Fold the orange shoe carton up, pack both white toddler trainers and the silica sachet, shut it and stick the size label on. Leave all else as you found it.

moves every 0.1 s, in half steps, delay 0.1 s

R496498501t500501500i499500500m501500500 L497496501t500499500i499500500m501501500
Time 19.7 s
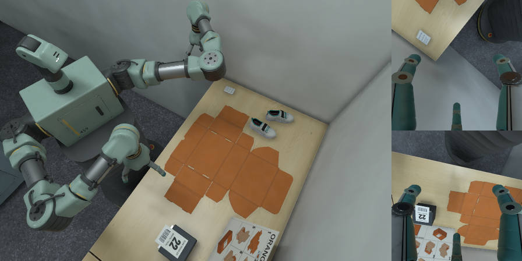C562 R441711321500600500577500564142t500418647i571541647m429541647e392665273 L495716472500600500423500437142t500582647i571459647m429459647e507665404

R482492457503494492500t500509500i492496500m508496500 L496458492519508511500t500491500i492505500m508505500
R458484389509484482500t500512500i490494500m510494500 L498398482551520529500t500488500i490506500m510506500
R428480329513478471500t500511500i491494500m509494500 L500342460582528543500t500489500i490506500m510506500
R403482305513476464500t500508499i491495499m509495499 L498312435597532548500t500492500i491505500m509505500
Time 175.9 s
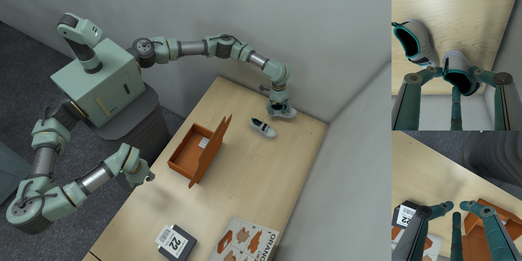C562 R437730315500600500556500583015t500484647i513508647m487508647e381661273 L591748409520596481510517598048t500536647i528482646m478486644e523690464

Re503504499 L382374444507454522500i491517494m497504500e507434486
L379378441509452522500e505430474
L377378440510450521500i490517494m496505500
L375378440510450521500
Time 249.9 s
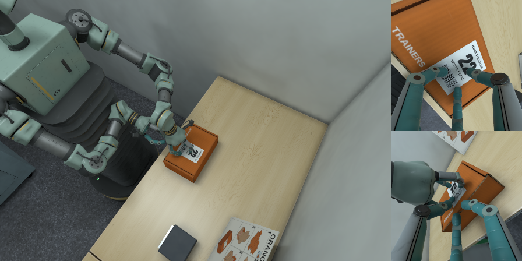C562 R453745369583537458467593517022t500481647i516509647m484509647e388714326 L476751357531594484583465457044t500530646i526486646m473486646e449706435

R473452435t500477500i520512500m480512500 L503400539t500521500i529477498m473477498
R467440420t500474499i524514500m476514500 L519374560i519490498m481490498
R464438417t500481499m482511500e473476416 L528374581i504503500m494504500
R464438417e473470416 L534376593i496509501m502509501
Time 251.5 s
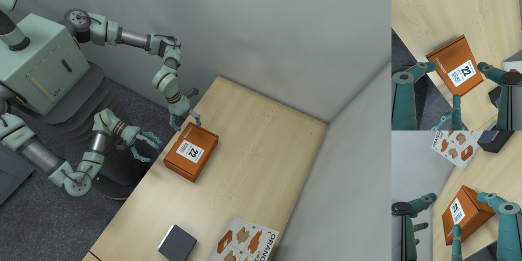C562 R445730348583537458467593517088t500448646i545526647m455526647e379709305 L483721376531594484583466457089t500553647i546474646m454473647e461687452

hold
hold
hold
hold
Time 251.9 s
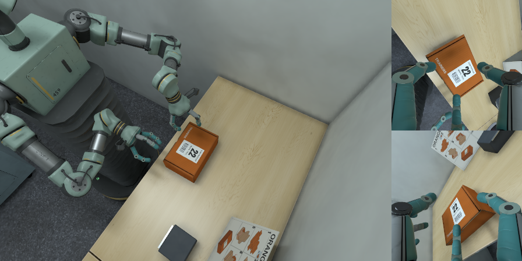C562 R445730348583537458467593517088t500448646i545526647m455526647e379709305 L483721376531594484583466457089t500553647i546474646m454473647e461687452

done
